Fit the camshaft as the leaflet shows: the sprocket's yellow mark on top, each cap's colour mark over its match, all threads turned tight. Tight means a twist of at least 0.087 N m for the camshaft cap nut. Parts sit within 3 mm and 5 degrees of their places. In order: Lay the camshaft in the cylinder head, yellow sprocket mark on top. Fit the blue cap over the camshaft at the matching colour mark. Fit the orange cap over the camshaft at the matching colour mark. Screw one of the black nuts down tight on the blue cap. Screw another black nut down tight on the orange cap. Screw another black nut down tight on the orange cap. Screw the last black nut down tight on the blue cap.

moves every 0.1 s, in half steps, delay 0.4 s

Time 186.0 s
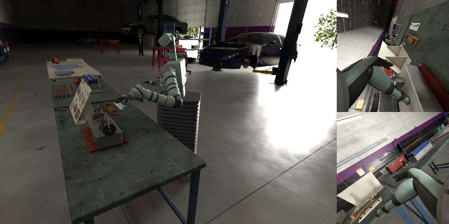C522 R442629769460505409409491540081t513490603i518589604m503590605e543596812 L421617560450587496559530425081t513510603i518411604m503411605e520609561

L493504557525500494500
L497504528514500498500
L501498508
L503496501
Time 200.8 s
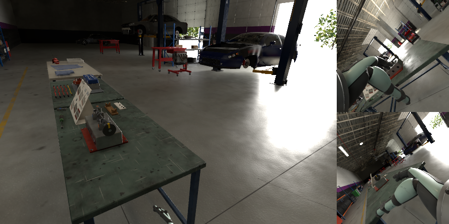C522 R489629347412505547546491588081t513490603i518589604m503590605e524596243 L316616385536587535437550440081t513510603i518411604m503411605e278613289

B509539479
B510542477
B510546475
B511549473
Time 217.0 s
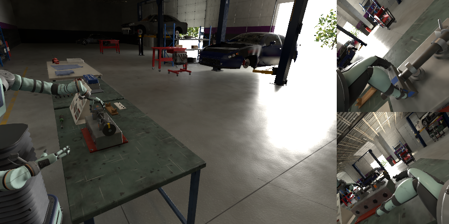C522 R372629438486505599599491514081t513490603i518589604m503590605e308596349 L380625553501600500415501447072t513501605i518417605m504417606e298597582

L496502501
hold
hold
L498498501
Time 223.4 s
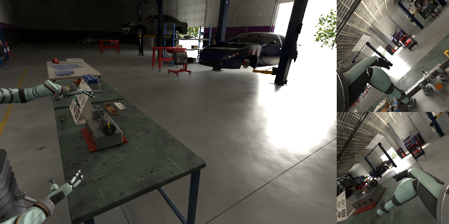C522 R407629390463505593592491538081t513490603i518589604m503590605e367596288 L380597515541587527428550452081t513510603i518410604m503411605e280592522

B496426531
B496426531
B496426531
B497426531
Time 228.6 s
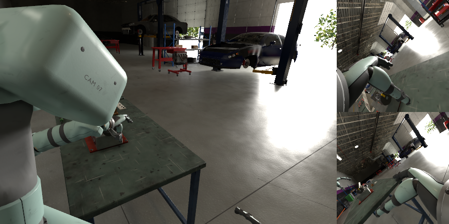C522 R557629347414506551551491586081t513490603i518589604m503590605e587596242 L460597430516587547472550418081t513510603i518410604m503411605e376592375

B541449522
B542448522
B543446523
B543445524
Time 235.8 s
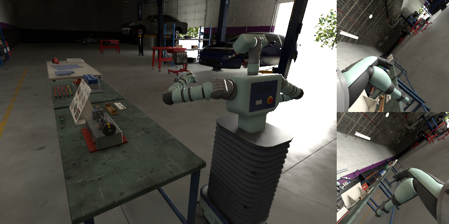C522 R651629644404505474474491596081t513490603i518589604m503590605e747596592 L524596632477587544539550423081t513510603i518410604m503411605e504592533

B571502517
B572501518
B571501518
B570501517
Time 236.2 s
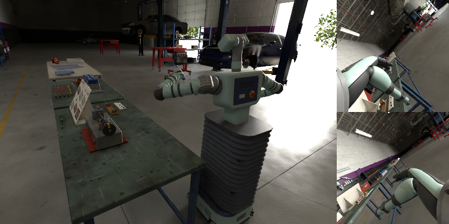C522 R629629673405505469469491594081t513490603i518589604m503590605e728596626 L503596653475587543543550425081t513510603i518410604m503411605e489591554

B569501516
B568501516
B567501516
B565501516
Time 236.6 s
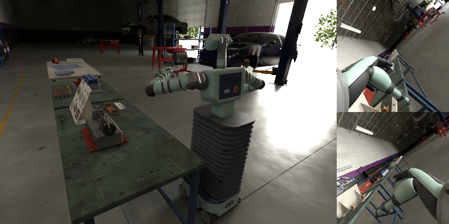C522 R606629700407505464463491593081t513490603i518589604m503590605e707596659 L481597674473587541548550427081t513510603i518410604m503411605e472591574

B562501515
B560501514
B558501514
B556501513
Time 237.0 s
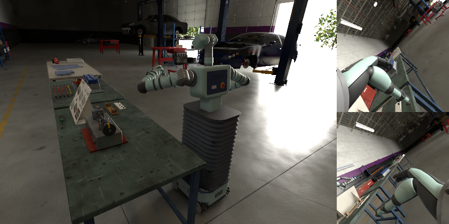C522 R582629725409505459459491591081t513490603i518589604m503590605e686596689 L459597693471587540551550430081t513510603i518410604m503411605e455591592

B553501513
B549501512
B546500511
B543500510
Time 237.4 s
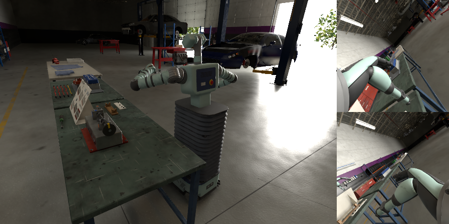C522 R560629746411505455455491589081t513490603i518589604m503590605e666596715 L439597708469587539554550432081t513510603i518410604m503411605e440591608

B539500509
B535501509
B532501508
B528500507
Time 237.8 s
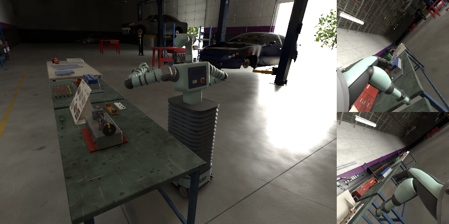C522 R541629763413505452451491587081t513490603i518589604m503590605e648596735 L421597721468587537557549434081t513510603i518410604m503411605e426591620

B524500506
B520500505
B516500503
B511500502
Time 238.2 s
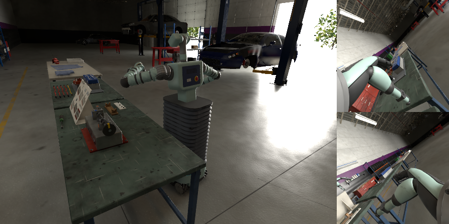C522 R527629775414505449449491586081t513490603i518589604m503590605e634596750 L408597729467587537559550436081t513510603i518410604m503411605e416591629

B507500502
hold
hold
hold
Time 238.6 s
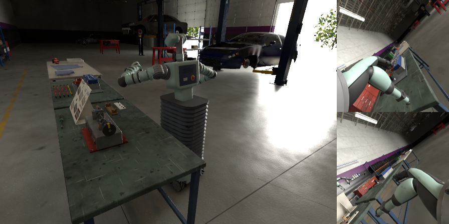C522 R519629781415505448448491585081t513490603i518589604m503590605e627596758 L401597734466587536560549437081t513510603i518410604m503411605e410591634

L487508487501500502500
L471522476503500503500
L455534458504500507500
L444542442503500510500
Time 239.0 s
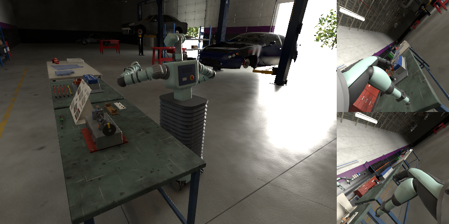C522 R518629782415505448447491585081t513490603i518589604m503590605e625596760 L399597735466587536560550437081t513510603i518410604m503411605e409591634

L439546434496498508500
L436548430490498507500e508478428
L433548429485500507500e508468439
L435548428482500504500e508466447
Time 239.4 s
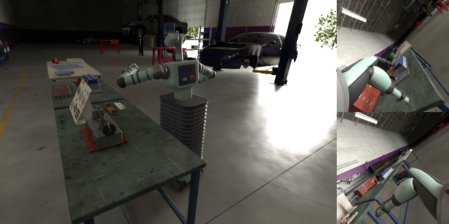C522 R518629782415505448448491585081t513490603i518589604m503590605e625596760 L394601730463585537558552438081t513510603i518410604m503411605e410593626

L437546428482500502500
L436546426480500502500
L436544426477500501500
L438542425475500500500
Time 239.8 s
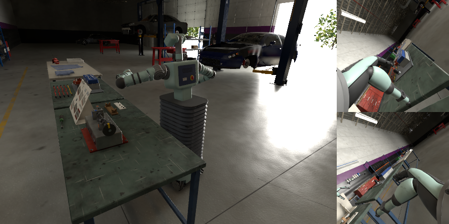C522 R518629782415505448448491585081t513490603i518589604m503590605e625596760 L379612715458585532555552435081t513510603i518410604m503411605e412588610

L440544425475500500500
L440544425472498498500
L440544425470498497500
L443544426469500495500
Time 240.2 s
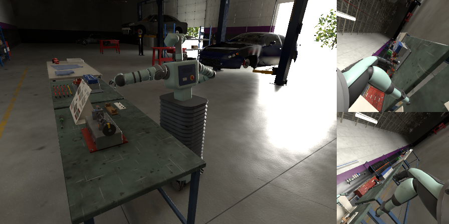C522 R518629782415505448448491585081t513490603i518589604m503590605e625596760 L365623698458589519554541427081t513510603i518410604m503411605e414581602

L445546427469500495500
L448548430468500498500
L458546446473500500500
L470540465479500500500
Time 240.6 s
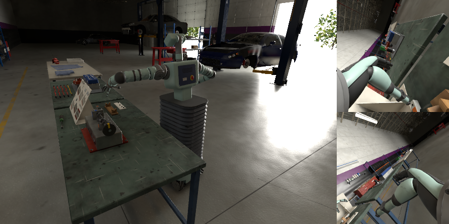C522 R518629782415505448448491585081t513490603i518589604m503590605e625596760 L351634681459591499555524420081t513510603i518410604m503411605e414576600

L486524481
L496508495496500501500
hold
L502498499
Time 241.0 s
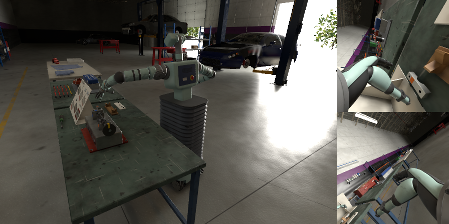C522 R518629782415505448448491585081t513490603i518589604m503590605e625596760 L340645666461590479555505417081t513510603i518410604m503411605e413577604

hold
hold
hold
hold
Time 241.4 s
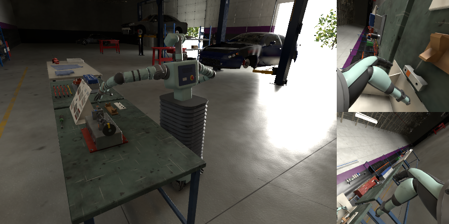C522 R518629782415505448448491585081t513490603i518589604m503590605e625596760 L338649663461588475555500417081t513510603i518410604m503411605e412579606

hold
L503496501
hold
L503496501
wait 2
L506512498498498501500
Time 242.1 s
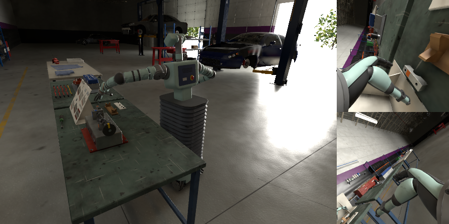C522 R518629782415505448448491585081t513490603i518589604m503590605e625596760 L338649664461588475555500417081t513510603i518410604m503411605e412579606

L508528499
L509540501500498500500
L508546499
L504542499e500524515
L502532499
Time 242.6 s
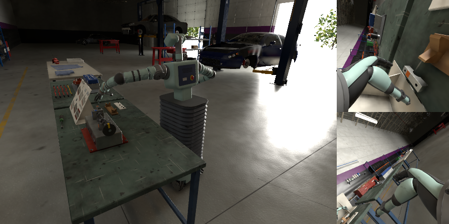C522 R518629782415505448448491585081t513490603i518589604m503590605e625596760 L338650664461588474556500417081t513510603i518410604m503411605e412580606

L502516499
hold
hold
Li500506501m500503500
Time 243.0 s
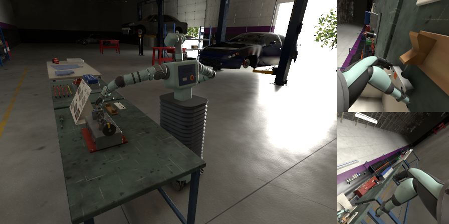C522 R518629782415505448448491585081t513490603i518589604m503590605e625596760 L339660664461588473556500417081t513510603i518410604m503411605e412586608

Li500508501m500509500
Li500508501m500511500
Li500506500m500505500
Lt500498500i500501500m500499500
Lt500490503i500504501m500501500
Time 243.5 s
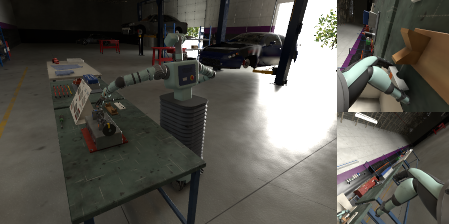C522 R518629782415505448448491585081t513490603i518589604m503590605e625596760 L339663664461588473556500417081t513511603i518412605m503411605e412588609

Lt500483503i500509501m500505500
Lt501481503i500513501m500507500
L502498499t501483503i499514501
Lt501482503i499517500m500510500
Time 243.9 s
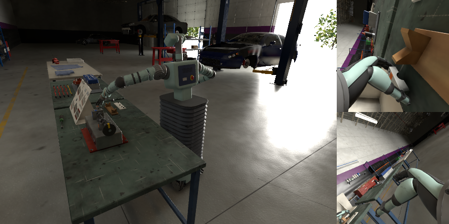C522 R518629782415505448448491585081t513490603i518589604m503590605e625596760 L339663664461588473556500417079t513511603i518420605m503419605e412588609

hold
hold
hold
Le504518499
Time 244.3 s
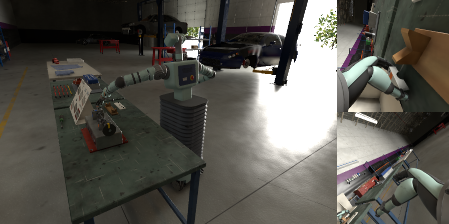C522 R518629782415505448448491585081t513490603i518589604m503590605e625596760 L339663664461588473556500417073t513505605i518420605m503420605e412588609

L502498499e512534492
Le516542491
Le517546495
Le518550498
